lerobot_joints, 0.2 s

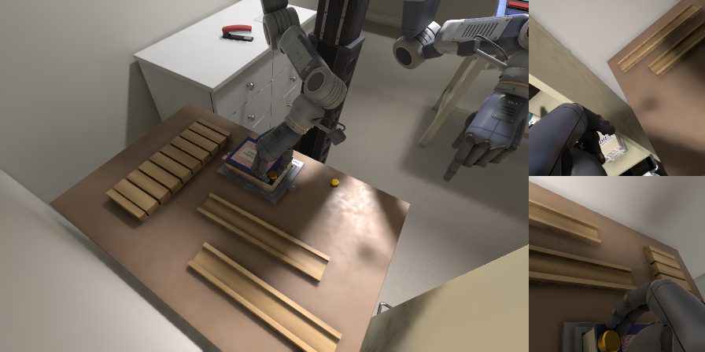R joints -70 36 19 52 -50 -81 85, 421 152 70, 4 -2 -100, 90 -42 4, 24, tips 16 27 125, 24 66 125, 6 66 125, -10 43 56, -22 42 51. L joints -30 -29 97 114 58 -88 -42, 230 470 190, 0 -1 -100, -99 -11 0, 63, tips 15 7 124, 15 -99 126, 6 -44 74, -10 -40 66, -21 -39 59. Torso joints 753. Base. Camera 742 383 571, -48 -38 -79, -63 77 1
{"right_j1.pos": -70.0, "right_j2.pos": 35.9, "right_j3.pos": 18.8, "right_j4.pos": 52.5, "right_j5.pos": -50.0, "right_j6.pos": -81.4, "right_j7.pos": 84.5, "right_grip.pos": 25, "right_thumb_x.pos": 15.8, "right_thumb_y.pos": 27.1, "right_thumb_z.pos": 124.6, "right_index_x.pos": 23.7, "right_index_y.pos": 66.4, "right_index_z.pos": 125.3, "right_middle_x.pos": 6.5, "right_middle_y.pos": 65.9, "right_middle_z.pos": 124.9, "right_ring_x.pos": -10.5, "right_ring_y.pos": 42.7, "right_ring_z.pos": 55.9, "right_little_x.pos": -22.1, "right_little_y.pos": 42.0, "right_little_z.pos": 51.1, "left_j1.pos": -30.1, "left_j2.pos": -28.7, "left_j3.pos": 96.8, "left_j4.pos": 114.3, "left_j5.pos": 58.1, "left_j6.pos": -87.7, "left_j7.pos": -42.0, "left_grip.pos": 65, "left_thumb_x.pos": 15.2, "left_thumb_y.pos": 6.5, "left_thumb_z.pos": 124.4, "left_index_x.pos": 14.8, "left_index_y.pos": -99.1, "left_index_z.pos": 125.8, "left_middle_x.pos": 6.2, "left_middle_y.pos": -43.5, "left_middle_z.pos": 73.9, "left_ring_x.pos": -9.5, "left_ring_y.pos": -40.0, "left_ring_z.pos": 65.9, "left_little_x.pos": -21.4, "left_little_y.pos": -39.1, "left_little_z.pos": 59.3, "t1.pos": 752.8, "forward.pos": 0.0, "left.pos": 0.0, "turn_left.pos": 0.0}

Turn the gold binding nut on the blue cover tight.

{"right_j1.pos": -67.8, "right_j2.pos": 24.9, "right_j3.pos": 16.4, "right_j4.pos": 67.7, "right_j5.pos": -38.6, "right_j6.pos": -67.5, "right_j7.pos": 56.2, "right_grip.pos": 29, "right_thumb_x.pos": 15.7, "right_thumb_y.pos": 24.7, "right_thumb_z.pos": 124.7, "right_index_x.pos": 23.7, "right_index_y.pos": 67.8, "right_index_z.pos": 125.4, "right_middle_x.pos": 6.3, "right_middle_y.pos": 67.6, "right_middle_z.pos": 125.0, "right_ring_x.pos": -10.6, "right_ring_y.pos": 42.8, "right_ring_z.pos": 55.6, "right_little_x.pos": -21.6, "right_little_y.pos": 41.6, "right_little_z.pos": 51.2, "left_j1.pos": -30.3, "left_j2.pos": -28.8, "left_j3.pos": 96.9, "left_j4.pos": 114.1, "left_j5.pos": 58.0, "left_j6.pos": -87.6, "left_j7.pos": -42.0, "left_grip.pos": 66, "left_thumb_x.pos": 15.3, "left_thumb_y.pos": 6.4, "left_thumb_z.pos": 124.4, "left_index_x.pos": 14.8, "left_index_y.pos": -100.1, "left_index_z.pos": 125.8, "left_middle_x.pos": 6.2, "left_middle_y.pos": -43.5, "left_middle_z.pos": 74.0, "left_ring_x.pos": -9.6, "left_ring_y.pos": -40.5, "left_ring_z.pos": 65.4, "left_little_x.pos": -21.6, "left_little_y.pos": -38.9, "left_little_z.pos": 59.1, "t1.pos": 752.9, "forward.pos": 0.0, "left.pos": 0.0, "turn_left.pos": 0.0}
